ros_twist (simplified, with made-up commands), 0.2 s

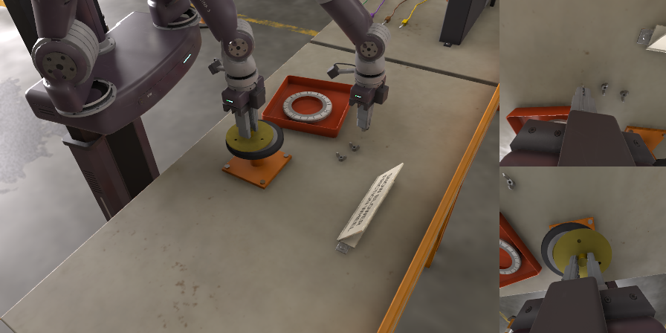R 360 -35 136, 1 -1 -100, -19 -98 0, 20. L 588 168 57, 1 0 -100, -24 -97 0, 3. Base. Camera 724 -712 750, -35 63 -69, 91 40 -9

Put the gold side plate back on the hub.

right_twist: {linear: {x: -0.001, y: 0.079, z: -0.003}, angular: {x: 0.00, y: 0.00, z: 0.00}}
right_gripper: {position: 0.000}
left_twist: {linear: {x: -0.001, y: 0.002, z: 0.000}, angular: {x: 0.00, y: 0.00, z: 0.00}}
left_gripper: {position: 0.000}
cmd_vel: {linear: {x: 0.000, y: 0.000}, angular: {z: 0.00}}
